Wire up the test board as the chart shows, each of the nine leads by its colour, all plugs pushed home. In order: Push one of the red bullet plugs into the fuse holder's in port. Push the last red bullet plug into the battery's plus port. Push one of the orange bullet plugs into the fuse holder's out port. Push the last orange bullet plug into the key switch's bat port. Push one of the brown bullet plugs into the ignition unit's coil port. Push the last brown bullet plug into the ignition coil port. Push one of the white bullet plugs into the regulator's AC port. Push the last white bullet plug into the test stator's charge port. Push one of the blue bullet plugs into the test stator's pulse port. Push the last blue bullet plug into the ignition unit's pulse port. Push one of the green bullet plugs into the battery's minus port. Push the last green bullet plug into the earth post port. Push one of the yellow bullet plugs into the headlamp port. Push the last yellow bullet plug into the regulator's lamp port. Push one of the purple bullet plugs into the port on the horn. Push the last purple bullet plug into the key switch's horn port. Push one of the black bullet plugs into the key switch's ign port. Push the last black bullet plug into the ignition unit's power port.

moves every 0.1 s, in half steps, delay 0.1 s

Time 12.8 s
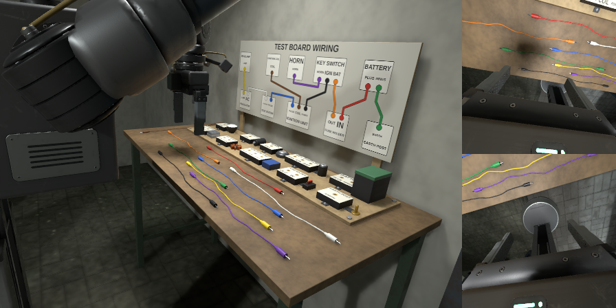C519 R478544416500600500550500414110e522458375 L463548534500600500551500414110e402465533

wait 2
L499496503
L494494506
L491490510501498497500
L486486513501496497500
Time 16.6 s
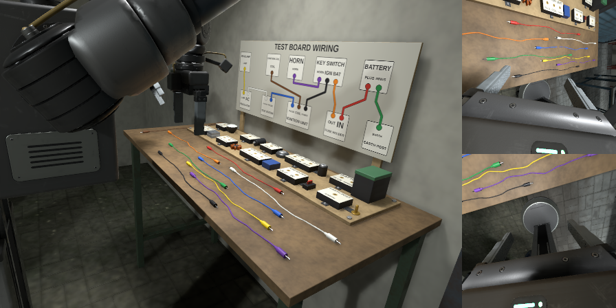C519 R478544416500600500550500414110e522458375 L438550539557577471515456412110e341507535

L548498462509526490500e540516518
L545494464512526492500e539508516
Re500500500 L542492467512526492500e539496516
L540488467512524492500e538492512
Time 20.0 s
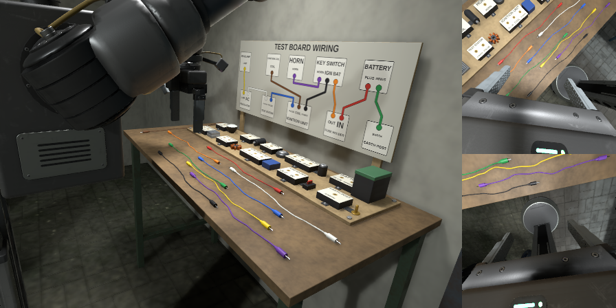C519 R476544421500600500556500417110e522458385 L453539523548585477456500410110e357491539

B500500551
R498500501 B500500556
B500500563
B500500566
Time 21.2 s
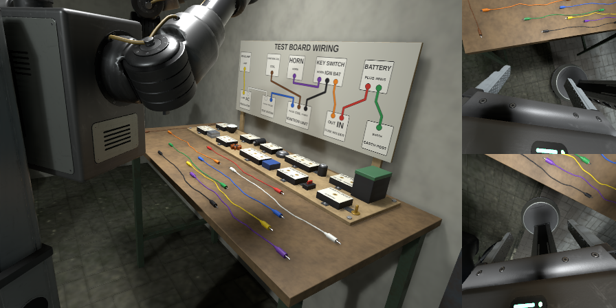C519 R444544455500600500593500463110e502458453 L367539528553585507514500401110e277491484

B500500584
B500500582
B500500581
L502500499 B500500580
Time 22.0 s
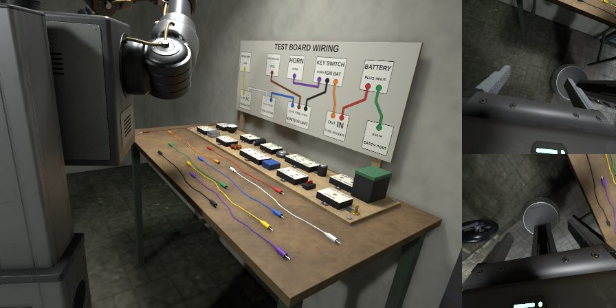C519 R407544466500600500599500512110e459458492 L305539493543585532560500420110e246491413

B500500561
B500500554
B500500549
L503500501 B500500542
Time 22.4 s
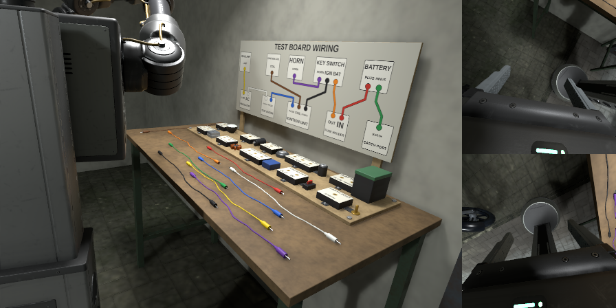C519 R390544465500600500595500532110e439458500 L285539470535585540575500434110e244491383

B500500537
B500500530
L501498502 B500500523
B500500516
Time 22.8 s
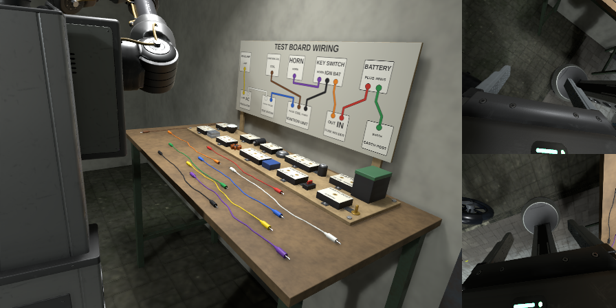C519 R381544463500600500590500543110e426458503 L276539456530585544582500443110e245491365

R503500501 L503500503 B500500509
L503500503 B501500501
B506500491
B514500479
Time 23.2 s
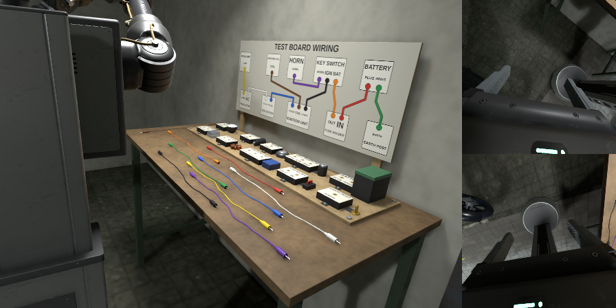C519 R379544462500600500589500546110e422458504 L274539452529585545584500446110e246491361

B523499468
B531499457
R501502508 L501502510 B538498447
B542498439
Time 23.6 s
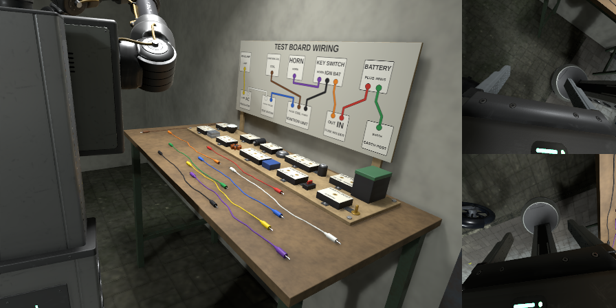C519 R382544472500600500593500537110e429458510 L277539472533585542579500438110e240491384

B548497432
R504500501 B551497428
B553496426
L503500501 B555496423
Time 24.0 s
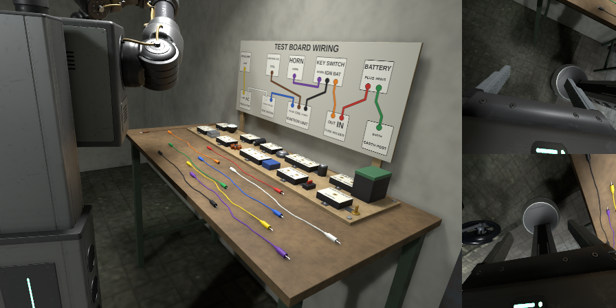C519 R392544494500600500598500518110e446458522 L289539515541585534565500424110e236490435

B554496425
B552496428
B549497431
L501498497 B545497439
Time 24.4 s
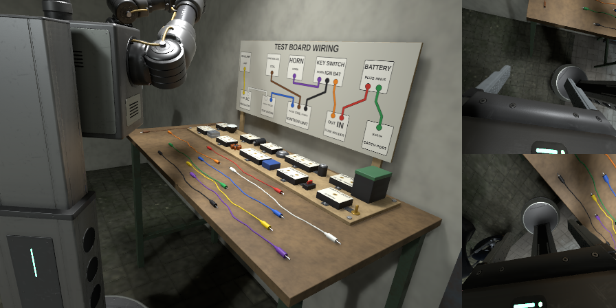C519 R407545514500600500600500498110e468458530 L310539556547585525548500412110e243490496

B540498445
B532498456
L498498494 B525499464
L497496492 B517499476
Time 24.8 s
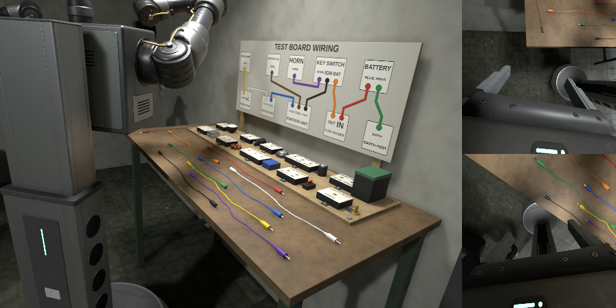C519 R424545530500600500598500478110e484458534 L338539590551585515529500404110e258490537

B508499489
R494498496 L494498494 B502499494
B500499489
B500499479
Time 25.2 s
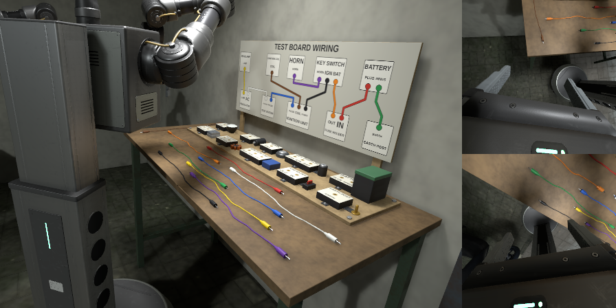C519 R429545533500600500596500474110e489458534 L345539597551585513525500403110e262491548

B500499468
L510500503 B500499459
R506500500 B500499451
B499499444
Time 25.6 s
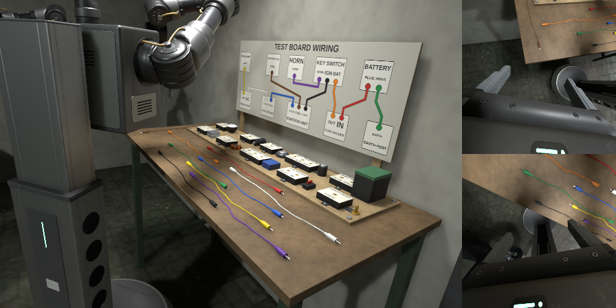C519 R433544530500600500594500467110e495458526 L354539600552585510518500402110e270491559

B499499438
B500499430
R502500499 B500499425
L504500501 B500499423
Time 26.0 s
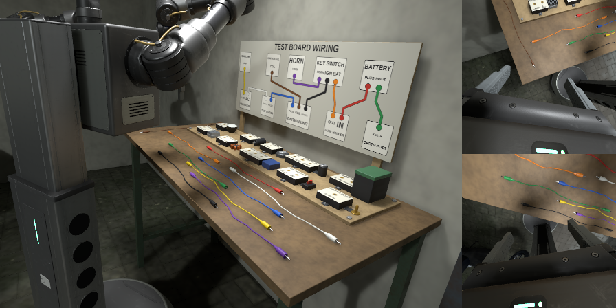C519 R447544521500600500586500448110e505458506 L384539605553585499498500400110e291491581

B500499421
L501498497 B499499421
B499499422
B499499423
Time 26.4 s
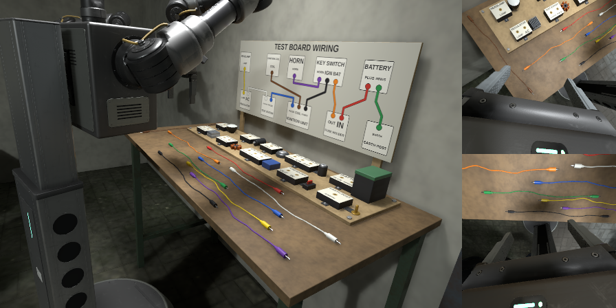C519 R460544507500600500571500429110e513458479 L420539604551585486474500403110e323490603

B499499425
B499499429
B500499435
B500499440
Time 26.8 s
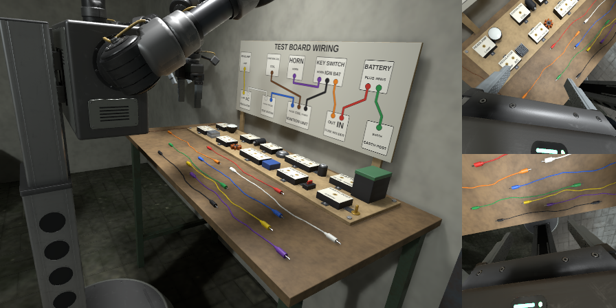C519 R469544491500600500553500415110e515458452 L451539595547585475453500412110e357490615

L498500501 B499499448
B499499457
L496500501 B499499464
L496498501 B499499474
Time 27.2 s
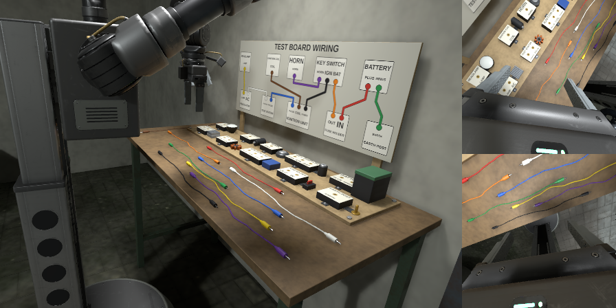C519 R473544479500600500539500408110e512458433 L473539584542585468439500421110e383491620

B499499485
R499500503 L496500501 B500499494
hold
L499500503
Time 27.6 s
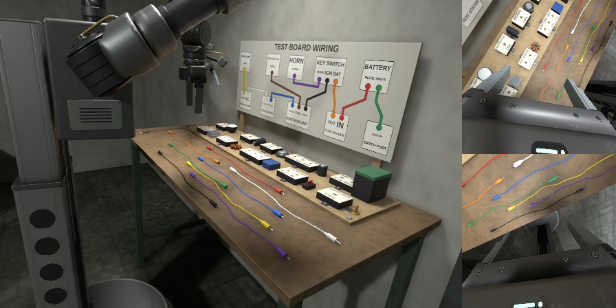C519 R474544475500600500534500406110e510458427 L479539580540585466435500424110e391491620

hold
hold
R503500497500504500460 L502500493500500500460 B500500500
R523498486503520501460 L514508472500500500460
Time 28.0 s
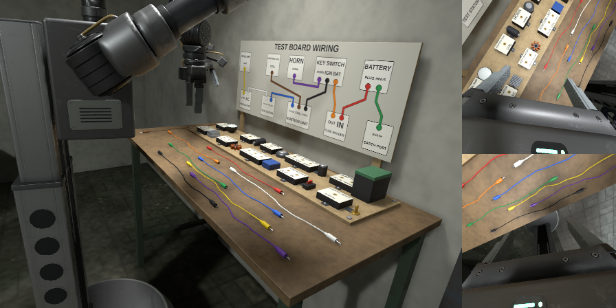C519 R474544475500600500534500406110e510458427 L478539581540585465435500424110e391491620

R544496474505540502460 L530516445500502500460
R558496472508568506460 L549522414497504499460
R563498474511590507460 L558526391497506497460
R562498479510600509460 L562528384496508495460e598484477
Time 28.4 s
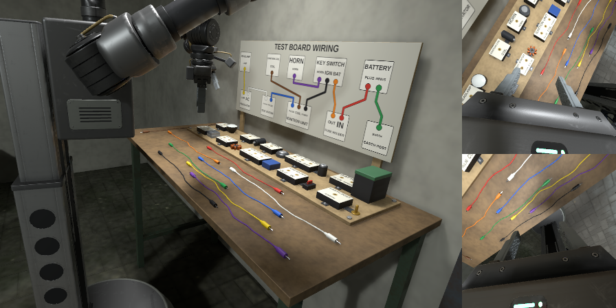C519 R481544472498600503505504400071e514461417 L484542570540584465434500425069e400489619

R559496480508600512463 L559530387494508496466e602486471
R556496479509600514500 L557530388494508496500e607494466
R557496474509602514500 L558530385494510496500e610502458
R555498469508600516500 L562530384494510496500e610508450
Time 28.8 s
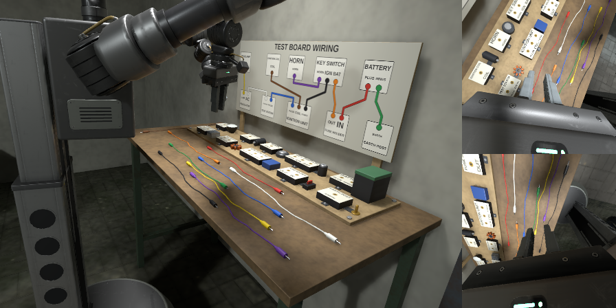C519 R493543468496599511444507418021e518466400 L496547549540583460430499428020e422486614

R554496465508600518500e490510421 L564530383494508496500e609512442
R548496462509602520500e483502419 L564528383494508494500e605518435
R541494460507600521500e484510423 L561528386496508493500e599522430
R536496458508598523500e487522426 L559530389496510495500e592526422
